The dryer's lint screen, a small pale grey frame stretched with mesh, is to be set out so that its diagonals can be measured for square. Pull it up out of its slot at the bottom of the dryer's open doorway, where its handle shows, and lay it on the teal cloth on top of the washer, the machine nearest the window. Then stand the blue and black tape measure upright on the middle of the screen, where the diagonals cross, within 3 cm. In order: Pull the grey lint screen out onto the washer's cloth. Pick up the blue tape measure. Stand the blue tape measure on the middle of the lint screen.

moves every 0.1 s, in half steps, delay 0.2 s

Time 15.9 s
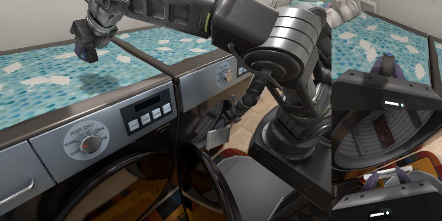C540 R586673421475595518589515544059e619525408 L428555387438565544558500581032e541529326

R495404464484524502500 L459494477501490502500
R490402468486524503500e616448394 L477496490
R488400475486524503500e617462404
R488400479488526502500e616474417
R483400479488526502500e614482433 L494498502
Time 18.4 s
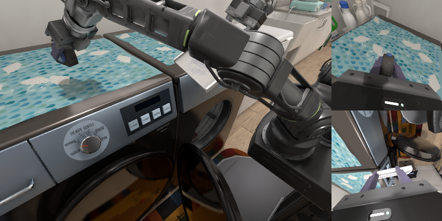C540 R540554395449585489555523420059e652505392 L418555379434565538551501586032e536534329

R388512526484524521500
R388512526484524521500
R390514525484524519500
R389514523484524519500e451536478
R388512526484526519500e450544476
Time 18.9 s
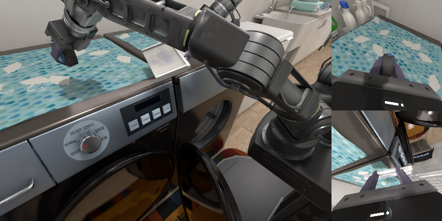C540 R513557400435575490534517407059e636512392 L418555379434565538551501586032e536534329

R388510526484526521500e449550483
R388512528484524521500e448556492
R388518528486524520500e446564499
R411536519490518514500
R438556511495508510500
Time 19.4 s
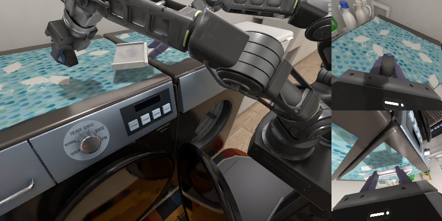C540 R483561406422563496509504400059e615530395 L418555379434565538551501586032e536534329

R464554507498504507500
R481542505
R490532502500500500500 L495498504
R495528504500500500519
R495516504
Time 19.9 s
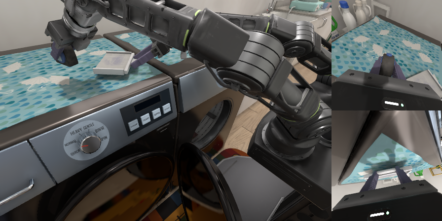C540 R469574408418557500500499400059e605544398 L418555379434565538551501586032e536534329

R494506502
hold
R495502504
hold
R497500503
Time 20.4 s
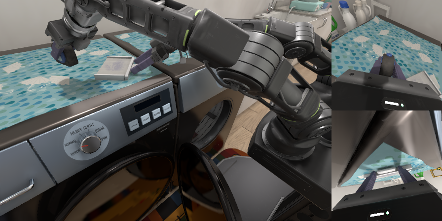C540 R469578408418557500500500400078e605544397 L418555380434565538551501586032e536534329

R507488502
R520472503
R540456504501500497500
R559450508500500496500
R576456514500498496500 L505500513
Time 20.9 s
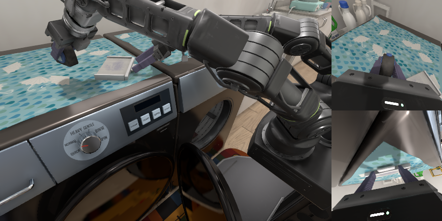C540 R473573408418557500500500400078e610536395 L418555380434565538551501586032e536534329

R589470520502498493500 L519504527
R598482521503498490500e598420465 L532506544
R598486522504496488500 L542508555
R598486522504496488500 L551512562
R599486524503498490500 L556514569e553452477
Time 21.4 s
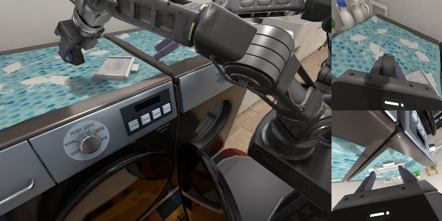C540 R494563411420560500501501400078e626519392 L423556385434564538551501586032e539531327

R599486524503498490500 L557514570e552454484
R597486523504498488500 L557516570e552454491
R588486524505498490500 L550524564e545462489
R579488521503498490500 L540530553
R561492520 L525528538
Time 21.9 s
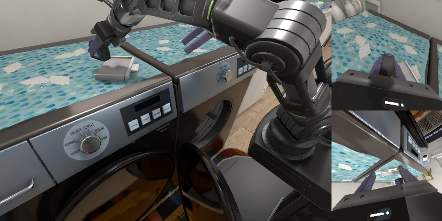C540 R524558416426567500505505400078e653505393 L441560404434565538551501586032e547522328

R542496516502500493500 L516524524e531478480
R519500510 L506514515
R502502506 L497504508502500499500
L496498506
hold
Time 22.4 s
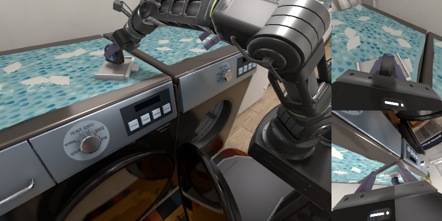C540 R537556419429570500506506400078e661503395 L447567411434565538551501586032e546522328

hold
L495498504
R496502506 L494498502
R496500506 L492500501
R496500506
L495498504
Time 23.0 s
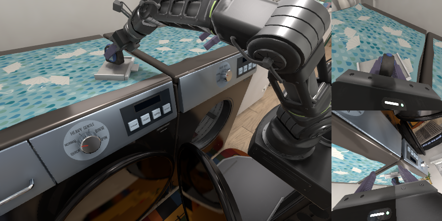C540 R537555419429571500506506400078e661503395 L446567411434565539551500586032e547522328

hold
hold
L498508505
L498518507
L496522506
L498520505502500499524
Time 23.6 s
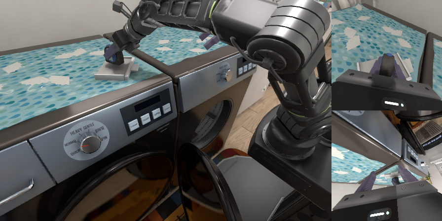C540 R537555419429571500506506400078e661503395 L447568411434565539551500586032e547522328

L498510507
hold
L495502504
L495502504
hold
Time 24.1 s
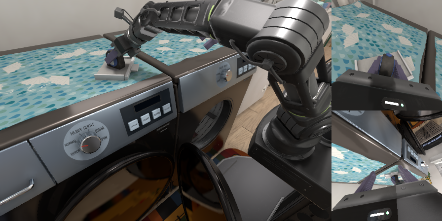C540 R537555419429571500506506400078e661503395 L447571411434564539551500586047e546523327

L498498505
L503486501
L507470497
L515450494
L521438492
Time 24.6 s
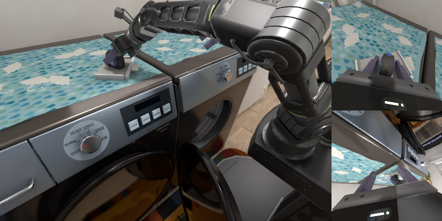C540 R537555419429571500506506400078e661503395 L448569410434564539551500586056e548521327

L525430493
L523426493e595440509
L516434496498500501500e598440527
L508446499495502504500
L501460502
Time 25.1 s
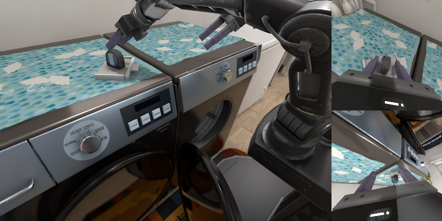C540 R537555419429571500506506400078e661503395 L456551405434564539551500586056e562512327

L493476505496500501500
L485490510
hold
L478506515
hold
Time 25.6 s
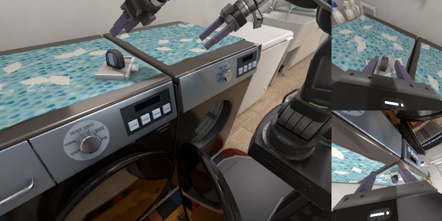C540 R537555419429571500506506400078e661503395 L461543403433563540551500586056e571507331

hold
hold
hold
hold
hold
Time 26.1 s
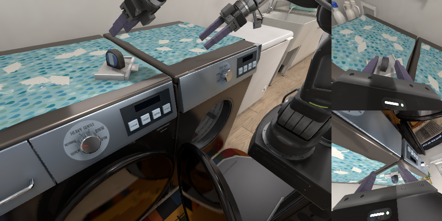C540 R537555419429571500506506400078e661503395 L460542403433563540551500586056e571507331

hold
hold
hold
hold
hold
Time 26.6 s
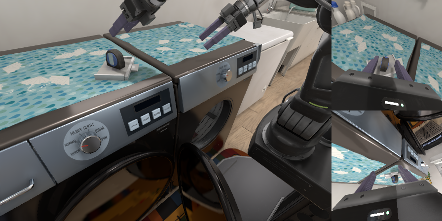C540 R537555419429571500506506400078e661503395 L460542402433563540551500586056e571507331

done
